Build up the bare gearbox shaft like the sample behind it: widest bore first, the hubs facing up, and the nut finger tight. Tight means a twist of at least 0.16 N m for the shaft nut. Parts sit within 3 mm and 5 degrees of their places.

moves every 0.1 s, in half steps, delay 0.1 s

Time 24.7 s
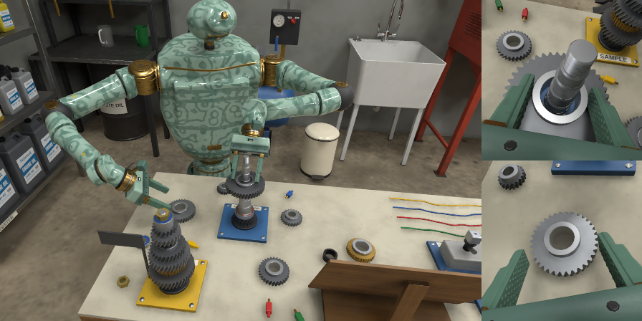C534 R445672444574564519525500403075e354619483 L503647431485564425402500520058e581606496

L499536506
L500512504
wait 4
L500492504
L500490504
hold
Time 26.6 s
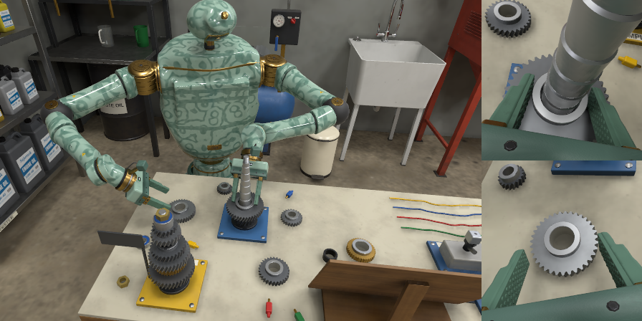C534 R445672444574564519525500403075e354619483 L504667432485564425402500520058e580620497

L501502503
hold
L501494503500500500500
hold
hold
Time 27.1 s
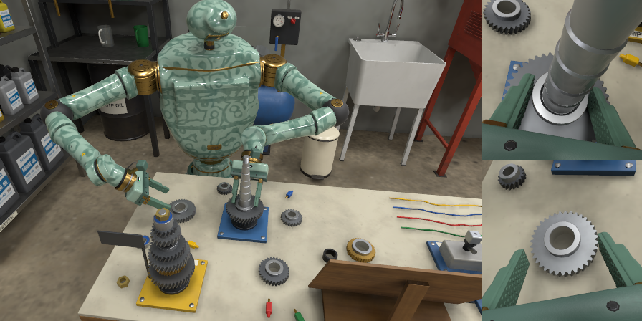C534 R445672444574564519525500403075e354619483 L504668432485564425402500520058e580621497

L499498502500500500518
hold
hold
hold
L501500505500500500503
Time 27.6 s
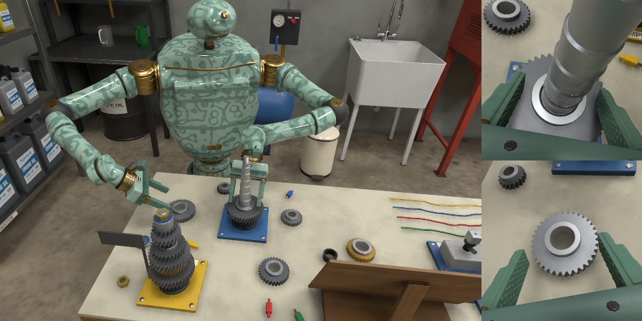C534 R445672444574564519525500403075e354619483 L503668432485564425402500520076e580621497

L506488525500496500500
L515474546500488500500
L530460564500480500500e516480512
L545454570500474500500
L566460557500468500500
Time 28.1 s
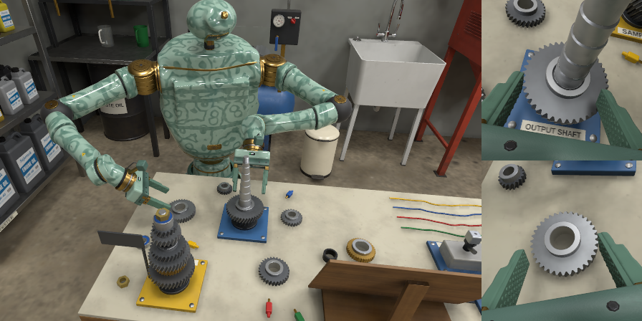C534 R445672444574564519525500403075e354619483 L508662442492564423400499510079e583619499

L585470534501464498500
L597486504501464498500
L603500479500464500500
L601510462500466500500
L596518452501470498500
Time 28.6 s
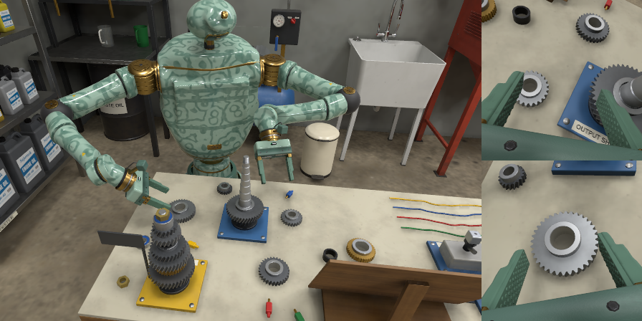C534 R445672444574564519525500403075e354619483 L533657445517564425402499478079e592615508

L590522446501474498500
L586522444500474500500
L583524442500474500500
L580526438498476499500
L580528438498476499500e489504484
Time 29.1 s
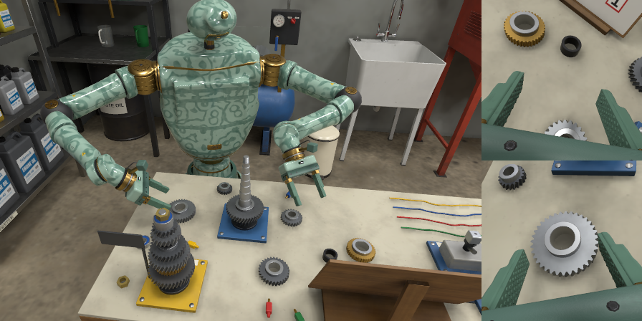C534 R445672444574564519525500403075e354619483 L557664429535565432411500454079e594616511

L582528439498474499500
L581526441500472500500
L580526447500472500500
L565520460498474499500
L547512475498480499500
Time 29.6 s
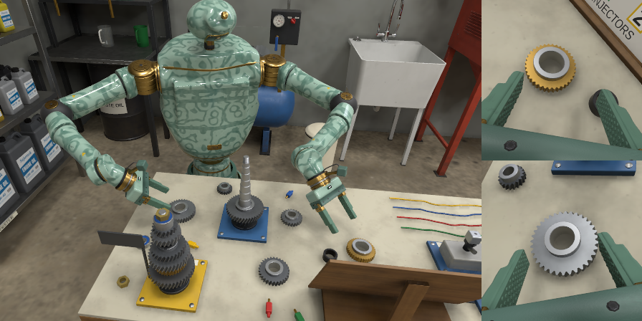C534 R445672444574564519525500403075e354619483 L579672413551565443426500433079e589619506

L525506489500488500500
hold
hold
hold
hold
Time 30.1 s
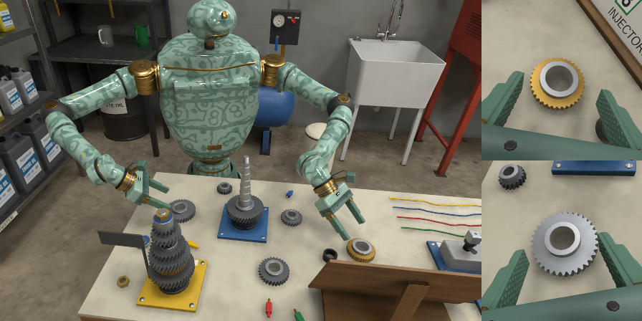C534 R445672444574564519525500403075e354619483 L583674411555565447431500428079e587620503

hold
L500500500
L498500499
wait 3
L517516487
L533534475497500501500
